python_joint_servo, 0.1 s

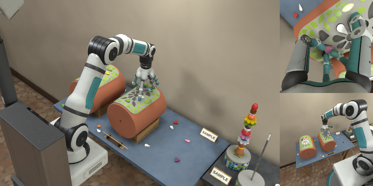R joints -10 35 85 0 60 -87, 654 106 242, -1 0 -100, -12 99 0, 21, tips 0 -18 132, 91 -31 144, 11 15 132, -11 15 133, -90 -29 145. Torso joints 649. Base. Camera -457 -771 1298, 61 50 -61, 66 -75 4
arm.servo_j([-0.175, 0.607, 1.488, 0.001, 1.050, -1.512])
arm.gripper.move(0.021)
arm.move_thumb(0.000, -0.018, 0.132)
arm.move_index(0.091, -0.031, 0.144)
arm.move_middle(0.011, 0.015, 0.132)
arm.move_ring(-0.011, 0.015, 0.133)
arm.move_little(-0.090, -0.029, 0.145)
torso.move(0.649)
base.move(0.000, 0.000, 0.000)

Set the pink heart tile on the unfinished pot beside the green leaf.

arm.servo_j([-0.175, 0.603, 1.507, 0.007, 1.020, -1.512])
arm.gripper.move(0.006)
arm.move_thumb(0.000, -0.014, 0.129)
arm.move_index(0.089, -0.029, 0.145)
arm.move_middle(0.007, 0.012, 0.129)
arm.move_ring(-0.008, 0.011, 0.129)
